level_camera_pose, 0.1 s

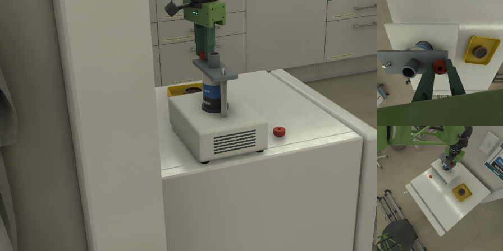R 21 434 1335, 0 100 0, -55 0 83, 27. Base. Camera 627, -2 42 91, 100 4 0
R505609584500600500445500583027 B500500500

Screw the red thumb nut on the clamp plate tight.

R505609584500600500445500583037
